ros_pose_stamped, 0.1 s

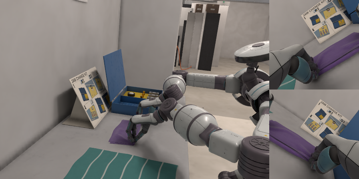R 725 41 28, 24 0 -97, 97 0 24, 0, tips 22 49 153, 33 60 154, 9 61 155. L 729 282 30, 24 -1 -97, -97 1 -24, 0, tips 22 -50 153, 34 -60 154, 9 -63 156. Base. Camera 580 1383 598, 15 -95 -27, -98 -17 8
right_pose: {position: {x: 0.7252, y: 0.0412, z: 0.0279}, orientation: {x: 0.703, y: 0.701, z: 0.083, w: 0.085}}
right_gripper: {position: 0.0000}
right_thumb: {thumb_x: 0.0219, thumb_y: 0.0488, thumb_z: 0.1526}
right_index: {index_x: 0.0332, index_y: 0.0599, index_z: 0.1541}
right_middle: {middle_x: 0.0093, middle_y: 0.0613, middle_z: 0.1546}
left_pose: {position: {x: 0.7290, y: 0.2823, z: 0.0295}, orientation: {x: -0.698, y: 0.706, z: -0.089, w: 0.085}}
left_gripper: {position: 0.0000}
left_thumb: {thumb_x: 0.0224, thumb_y: -0.0499, thumb_z: 0.1529}
left_index: {index_x: 0.0339, index_y: -0.0602, index_z: 0.1543}
left_middle: {middle_x: 0.0094, middle_y: -0.0628, middle_z: 0.1555}
base: {forward: 0.0000, left: 0.0000, turn_left: 0.000}

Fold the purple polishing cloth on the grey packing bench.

right_pose: {position: {x: 0.7243, y: 0.0416, z: 0.0259}, orientation: {x: 0.703, y: 0.701, z: 0.083, w: 0.085}}
right_gripper: {position: 0.0375}
right_thumb: {thumb_x: 0.0219, thumb_y: 0.0258, thumb_z: 0.1536}
right_index: {index_x: 0.0342, index_y: 0.0919, index_z: 0.1561}
right_middle: {middle_x: 0.0093, middle_y: 0.0933, middle_z: 0.1566}
left_pose: {position: {x: 0.7281, y: 0.2828, z: 0.0265}, orientation: {x: -0.698, y: 0.706, z: -0.087, w: 0.085}}
left_gripper: {position: 0.0393}
left_thumb: {thumb_x: 0.0214, thumb_y: -0.0229, thumb_z: 0.1539}
left_index: {index_x: 0.0339, index_y: -0.0932, index_z: 0.1553}
left_middle: {middle_x: 0.0094, middle_y: -0.0928, middle_z: 0.1565}
base: {forward: 0.0001, left: 0.0000, turn_left: 0.000}
